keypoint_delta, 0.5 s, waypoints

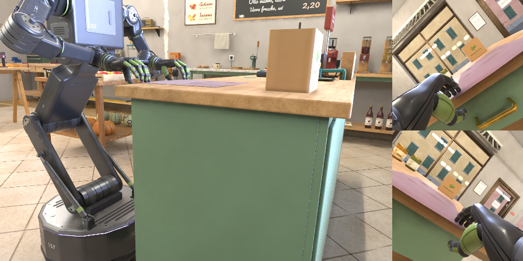R -191 73 1023, 55 78 -29, 68 -62 -40, 46, tips 15 17 124, 21 77 126, 4 77 126, -12 78 121, -28 80 110. L -69 72 1252, 54 78 -30, -69 62 38, 41, tips 15 -19 124, 22 -74 125, 4 -75 125, -12 -76 121, -27 -77 109. Camera 948, 1 23 97, 100 -2 0

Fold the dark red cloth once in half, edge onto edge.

R475556514584426451538396477t500500500i500499500m500496499r500500500l500500500 L472556514579432457543389477t500500500i499499501m500499500r500501501l500500500
